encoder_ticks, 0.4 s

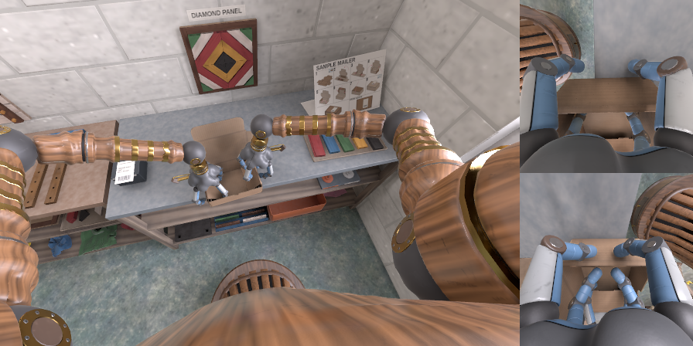R joints 44 67 -109 108 66 -73 -71, 571 -94 887, -1 14 -99, -76 64 10, 44, tips 0 -36 173, 34 -3 172, -1 27 169, -27 1 169. L joints 33 80 -126 107 68 -59 -49, 552 108 841, 0 -1 -100, 66 75 0, 109, tips 0 64 179, 64 0 179, 0 -64 179, -64 -1 179. Torso joints 465. Base. Camera 99 -16 1693, 49 -11 -86, -22 -97 0
2553,2814,806,3275,2796,1218,1241,44,0,-36,173,34,-3,172,-1,27,169,-27,1,169,2426,2964,620,3261,2820,1371,1489,109,0,64,179,64,0,179,0,-64,179,-64,-1,179,465,0,0,2048

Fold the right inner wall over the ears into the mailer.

2458,2837,790,3246,2760,1124,1324,92,0,-54,180,55,0,179,0,57,180,-66,0,181,2406,2957,613,3245,2819,1354,1505,117,0,65,179,64,0,179,-7,-72,181,-61,3,180,464,0,0,2048
